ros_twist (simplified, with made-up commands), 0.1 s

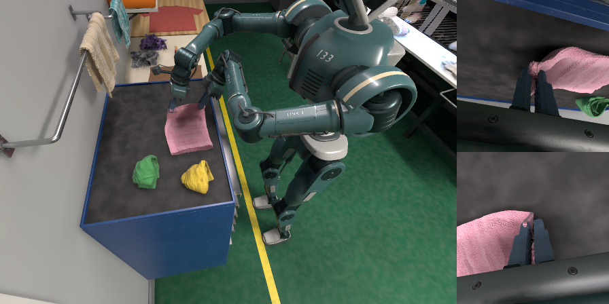R 562 -142 1021, 37 9 -92, 2 -100 -8, 6. L 444 -146 1023, 56 9 -83, -5 100 7, 7. Base. Camera 496 580 1639, -15 -60 -79, -98 19 4

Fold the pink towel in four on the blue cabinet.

right_twist: {linear: {x: -0.006, y: 0.047, z: 0.048}, angular: {x: -0.16, y: -0.02, z: 0.01}}
right_gripper: {position: 0.004}
left_twist: {linear: {x: 0.000, y: 0.051, z: 0.045}, angular: {x: -0.15, y: -0.02, z: -0.08}}
left_gripper: {position: 0.006}
cmd_vel: {linear: {x: 0.000, y: 0.000}, angular: {z: 0.00}}
